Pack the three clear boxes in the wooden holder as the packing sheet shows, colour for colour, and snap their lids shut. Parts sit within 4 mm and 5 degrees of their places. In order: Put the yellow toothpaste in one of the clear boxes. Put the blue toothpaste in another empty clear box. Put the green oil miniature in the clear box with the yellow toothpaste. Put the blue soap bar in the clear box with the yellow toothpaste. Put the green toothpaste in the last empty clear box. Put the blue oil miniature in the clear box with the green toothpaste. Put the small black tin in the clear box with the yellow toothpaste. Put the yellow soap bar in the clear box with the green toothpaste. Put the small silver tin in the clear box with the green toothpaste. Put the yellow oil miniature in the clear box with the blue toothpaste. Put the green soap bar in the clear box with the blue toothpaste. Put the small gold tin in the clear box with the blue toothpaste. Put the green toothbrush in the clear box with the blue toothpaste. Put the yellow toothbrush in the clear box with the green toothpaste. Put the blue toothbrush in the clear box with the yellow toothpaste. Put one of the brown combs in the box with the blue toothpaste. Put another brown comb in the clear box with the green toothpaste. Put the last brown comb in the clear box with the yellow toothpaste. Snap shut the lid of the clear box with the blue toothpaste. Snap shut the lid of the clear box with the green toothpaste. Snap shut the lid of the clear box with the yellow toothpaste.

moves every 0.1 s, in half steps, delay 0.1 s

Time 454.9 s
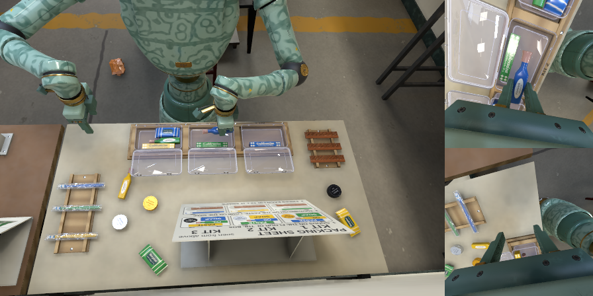C564 R405693364500600500496500600060e350649410 L510707368500600500492500600024e568672406

hold
L500500500500502500500
hold
hold
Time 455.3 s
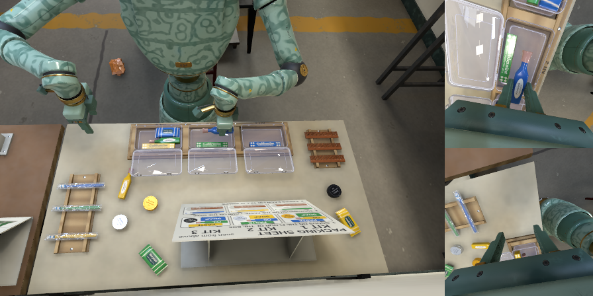C564 R405693364500600500496500600060e350649410 L510707368500600500495500600024e568672406

hold
L500524503500502500500
L500550503e478544537
L500560503500502500500
L501552502
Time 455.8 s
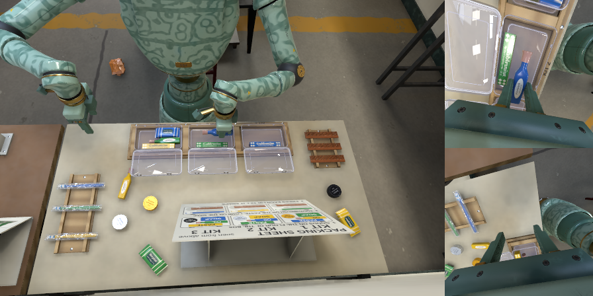C564 R405693364500600500496500600060e350649410 L510714369500600501496499600024e565679412

L501534502
L500518500498500501510
L500506500498500501505
hold
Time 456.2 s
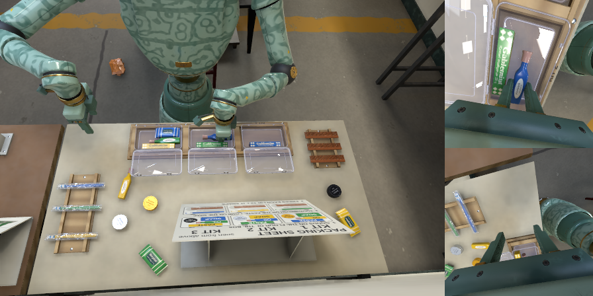C564 R405693364500600500496500600060e350649410 L510721369500600500496500600034e563682415

hold
L500496500
L500474500
L499452506
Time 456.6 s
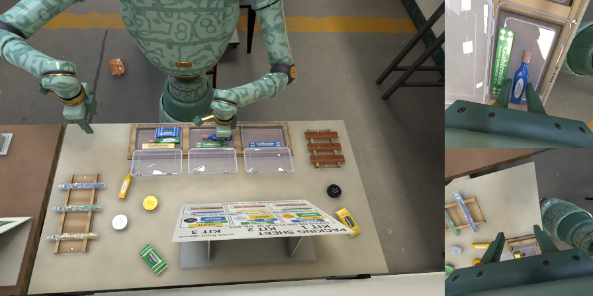C564 R405693364500600500496500600060e350649410 L510718369500600500497500600029e564681414

L495458526
L494478545
L494492535
L498498514
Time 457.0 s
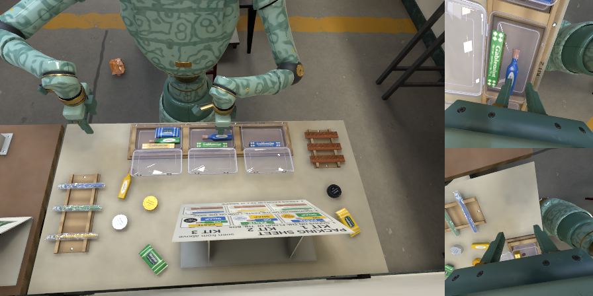C564 R405693364500600500496500600060e350649410 L509712375500600499496501600029e568677412

hold
L500500500502500499471
hold
hold
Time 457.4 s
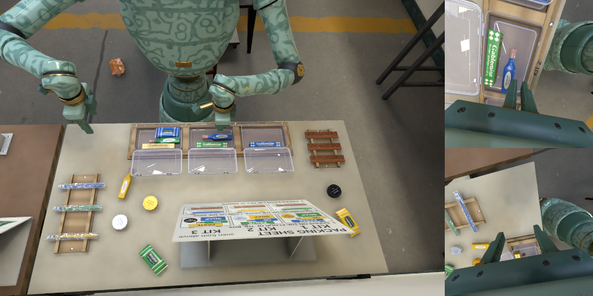C564 R405693364500600500496500600060e350649410 L509713375500600500496500600000e568677412

hold
L501504502
L501530502e485528527
L499556498
L499544486
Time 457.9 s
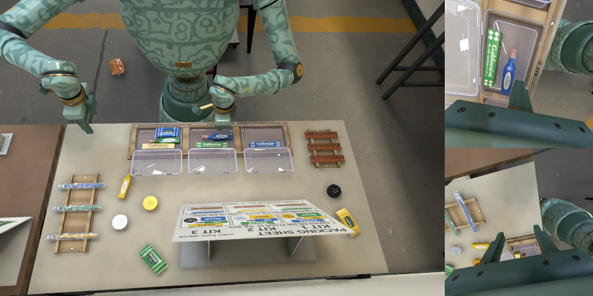C564 R405693364500600500496500600060e350649410 L509717375500600500496500600000e565682416

L502516473
L502500476
L500498490
L501492502
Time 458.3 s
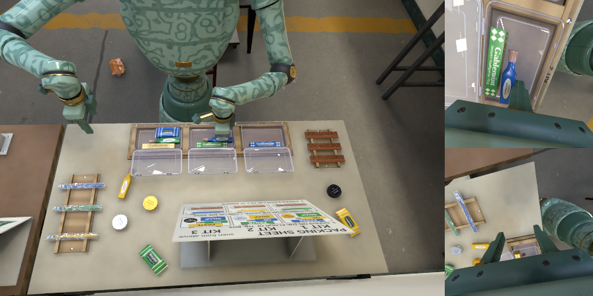C564 R405693364500600500496500600060e350649410 L509721371500600500496500600000e563682415

L500488507
L499490506
L500496503
hold
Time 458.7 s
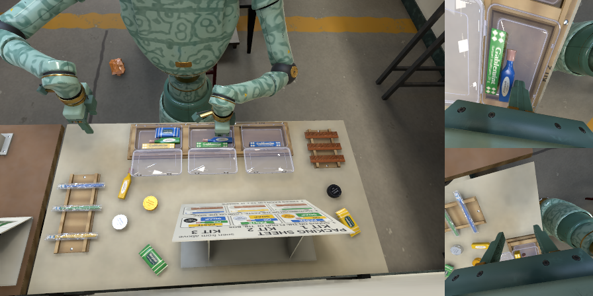C564 R405693364500600500496500600060e350649410 L509719372500600500496500600000e564682415

hold
L500464500
L500428500
L500420500
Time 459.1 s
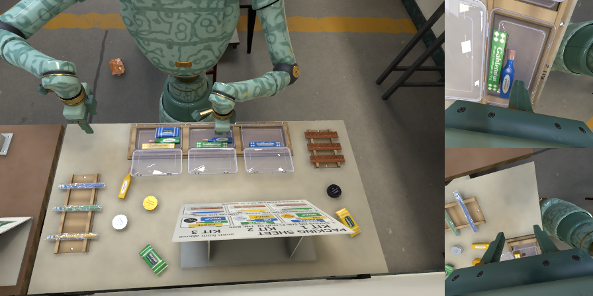C564 R405693364500600500496500600060e350649410 L509712371500600500496500600000e567677410

L501434502
L501460502
L501484502
hold
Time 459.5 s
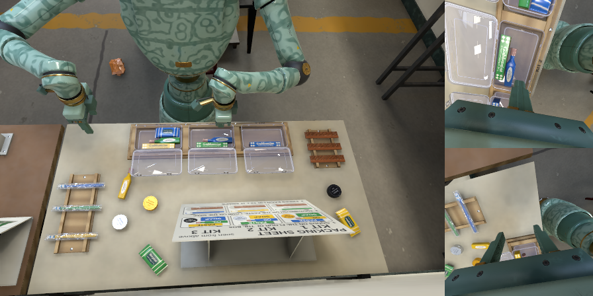C564 R405693364500600500496500600060e350649410 L510703372500600500496500600000e570669404

hold
hold
B502501497
B506503493
B511506488
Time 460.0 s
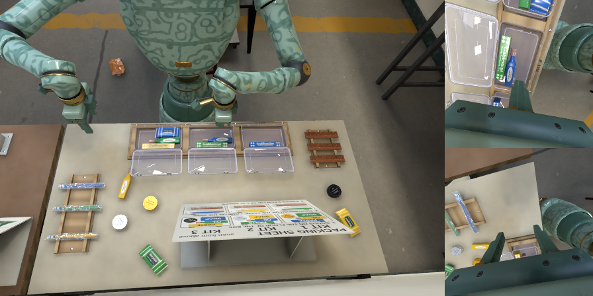C564 R404693364500600500497500600060e350649411 L509703370500600500497500600000e570669402

B515508483
B519510478
B523511475
B526512472
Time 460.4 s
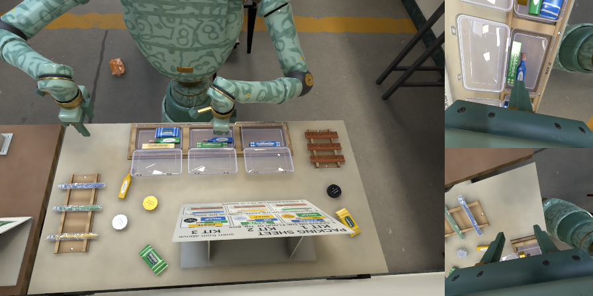C564 R402693361500600500503500600060e351649410 L508703361500600500503500600000e570669389

B527513470
B528514469
B528514469
B528513469
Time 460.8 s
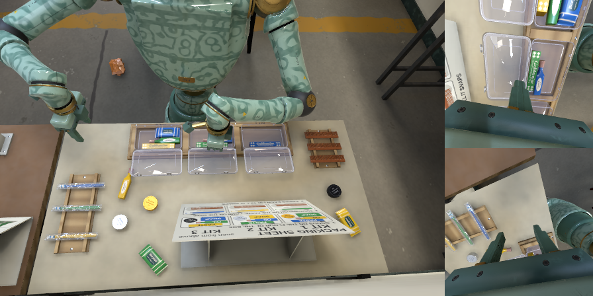C564 R399693356500600500512500599060e353649410 L504703346500600500513500599000e569669369

B526512471
B523511474
B521510477
B517508481
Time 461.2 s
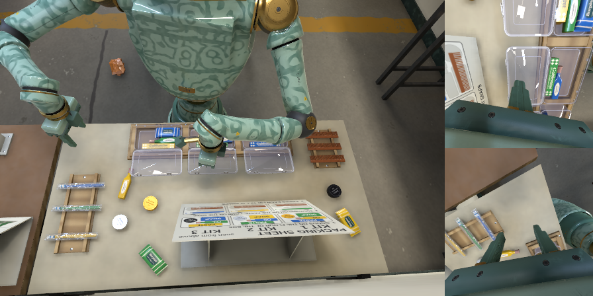C564 R396693352500600500520500598060e354649410 L500703334500600500520500598000e566669351

B513507486
B508504491
hold
hold
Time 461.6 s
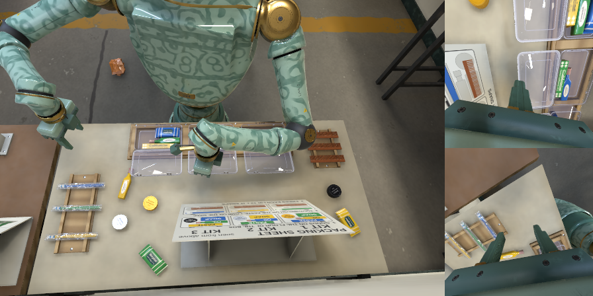C564 R395693350500600500523500597060e354649410 L498703329500600500523500597000e564669345

hold
hold
hold
L532496498500470500500
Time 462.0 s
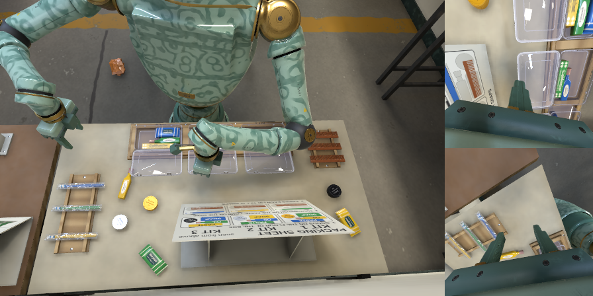C564 R395693350500600500523500597060e354649410 L498703329500600500523500597000e564669345

L563494497499440498540
L578494493499428498540
L578496493502426499540e570476522
L576498494502426499527
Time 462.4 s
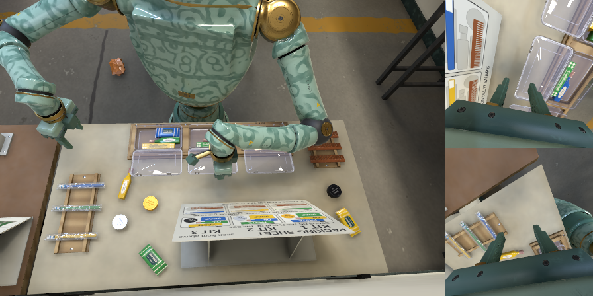C564 R395693350500600500523500597060e354649410 L512702328501600500475500597054e579664348

L576500494502428499500
L577500492502428499500
L577502492502428499500
L575502493503426498500
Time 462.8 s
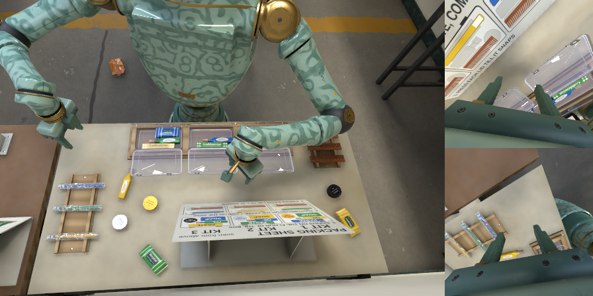C564 R395693350500600500523500597060e354649410 L529702327501600502428500570068e593658355

L575502493502426499500
L575502493502428499500
L575502493502428499500
L575504493502428499500
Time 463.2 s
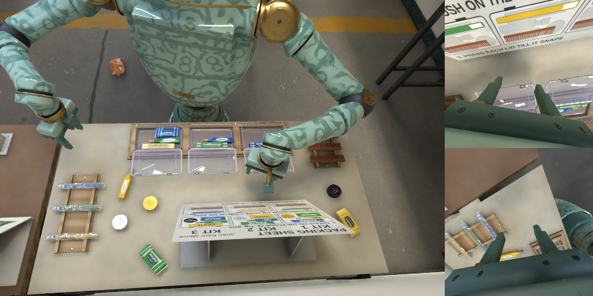C564 R395693350500600500523500597060e354649410 L545703325500600504402500522068e604649363

L575504493502428499500
L575502493503428500500
L574502491503428500500
L577502492502428499500
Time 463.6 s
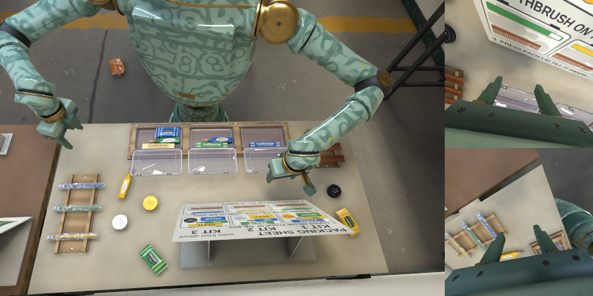C564 R395693350500600500523500597060e354649410 L559703323499600505403500475068e610642369

L576502490500428500500
L574502491501428502500
L575502493501428502500
L576504494501428502500
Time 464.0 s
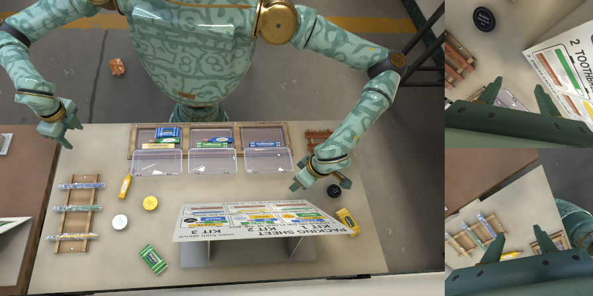C564 R395693350500600500523500597060e354649410 L575704321495600504430500428068e616632376

L575504496501428502500
L576506497501428502500
L574506498500428500500
L574508501500428500500
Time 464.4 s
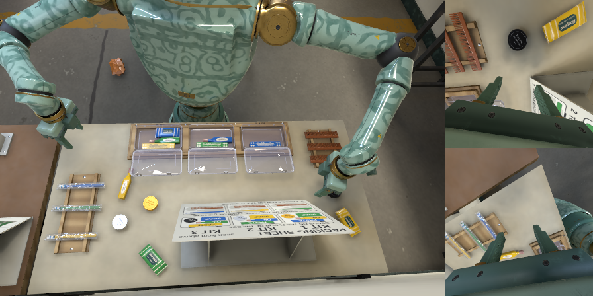C564 R395693350500600500523500597060e354649410 L593706320493600501484500401068e618621382

L574508501501430502500
L571510504501434502500
L562508505498440501500
L542506506500458500500
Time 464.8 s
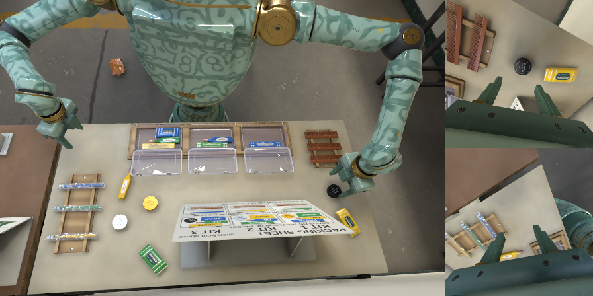C564 R395693350500600500523500597060e354649410 L608708320492600497533500406068e618616384

L521502504500480500500
hold
L503500500499498498500
hold
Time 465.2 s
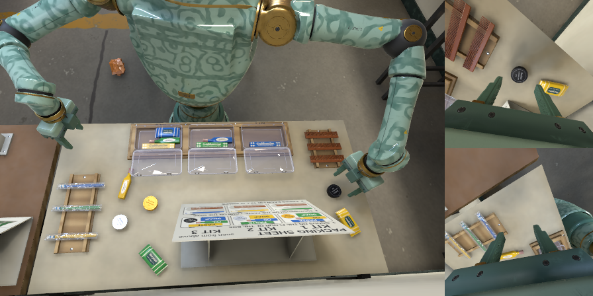C564 R395693350500600500523500597060e354649410 L610708321492600496542500409068e618615384

L500498500500500500500
hold
hold
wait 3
L497500500
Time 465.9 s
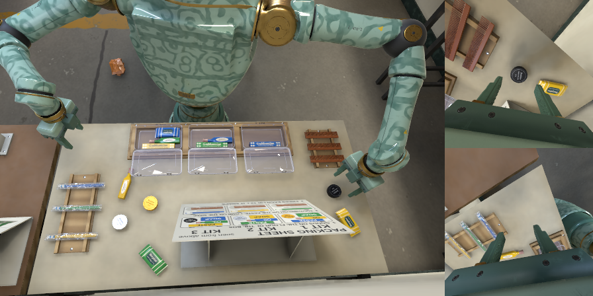C564 R395693350500600500523500597060e354649410 L610708321492600496542500409068e618615384

hold
hold
hold
L500524500
L500550500
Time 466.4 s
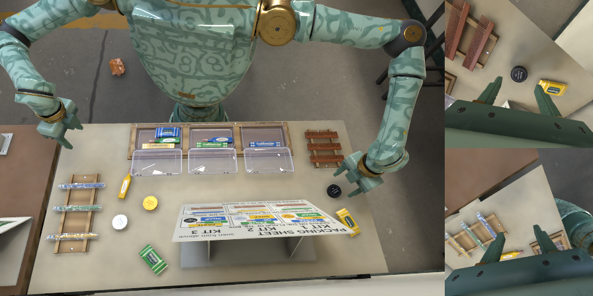C564 R395693350500600500523500597060e354649410 L610708320492600496542500409068e618616383

L499564498
L500560500
L498544501
L498526501
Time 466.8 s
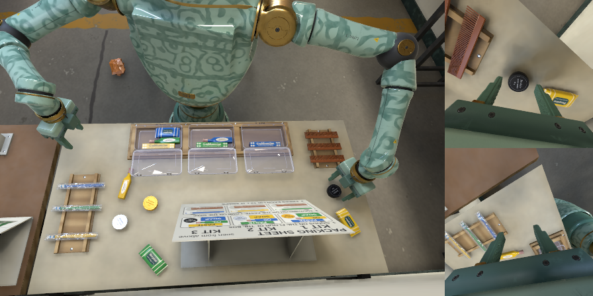C564 R395693350500600500523500597060e354649410 L610721320492600497542500409068e618625381

L500510500
hold
hold
L501500502500500500469
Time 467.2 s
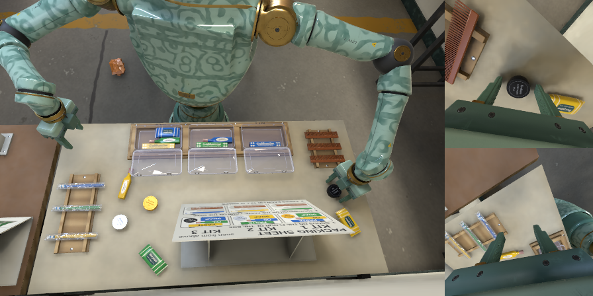C564 R395693350500600500523500597060e354649410 L610724320492600496542500409068e618626381

hold
hold
hold
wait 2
L500476500
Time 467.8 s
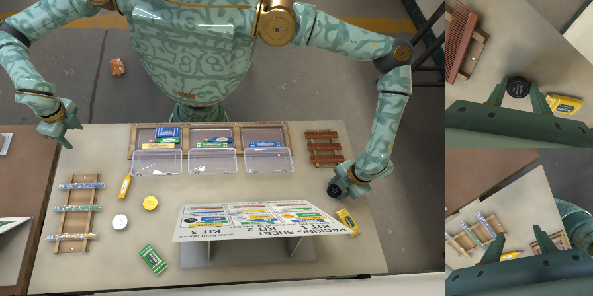C564 R395693350500600500523500597060e354649410 L610724320492600496542500409046e618626381

L493454500500502500500
L459442509500508500500
L423442518500514500500
L403444521500522500500
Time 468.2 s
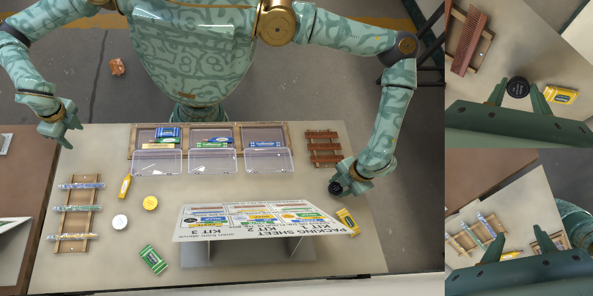C564 R395693350500600500523500597060e354649410 L605714322493600496539499408046e618618383

L397448523501528502500
L395458525501530502500
L394468526501532502500
L389480527501532502500
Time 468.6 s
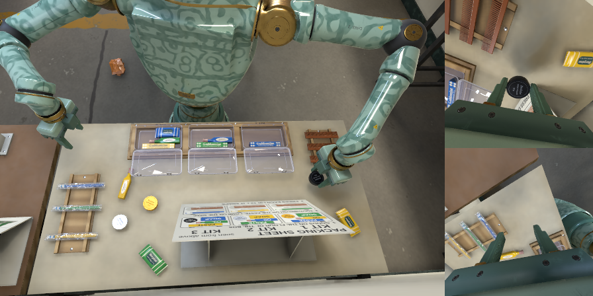C564 R395693350500600500523500597060e354649410 L583705327492600498520499402046e618616383

L388490528501532502500
L391496528501530502500
L389498530500530500500
L388500528500532500500
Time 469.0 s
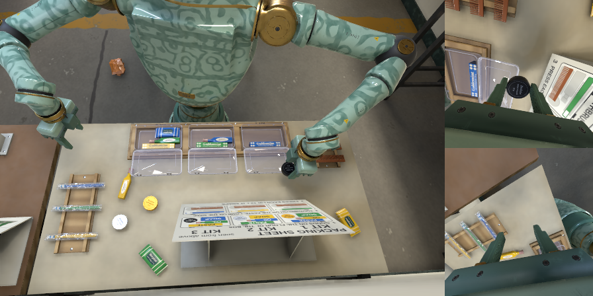C564 R395693350500600500523500597060e354649409 L560703333491600500497500400046e616631377

L388500528500532500500
L389500530500530500500
L391500528500530500500
L391500528500532500500
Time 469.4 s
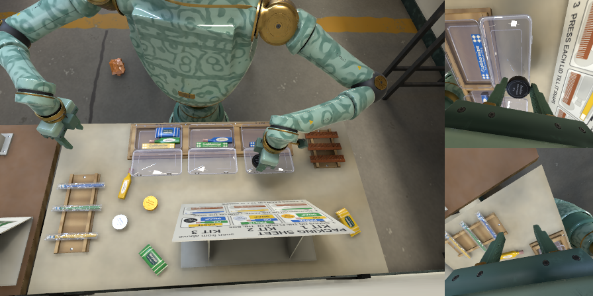C564 R395693350500600500523500597060e354649409 L536703339492600502474500403046e604653365

L389500530500532500500
L390500531500530500500
L392500530501530502500
L392498530501526502500e393534446
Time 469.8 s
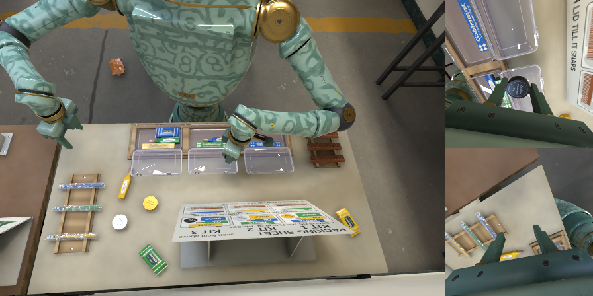C564 R394693350500600500523500597060e354649409 L512703345493600504453500412046e583664351

L392498530500520500500e388526452
L391500528e386518459
L391500528e386512469
L390500531500500503500e386510479
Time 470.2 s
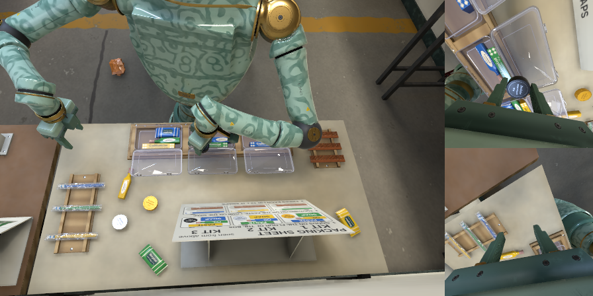C564 R394693350500600500523500597060e354649410 L489703351494600505442501418046e558668342

L392500530e389508490
L392504533e390508501
L393506534e391508513
L395508537e394510523
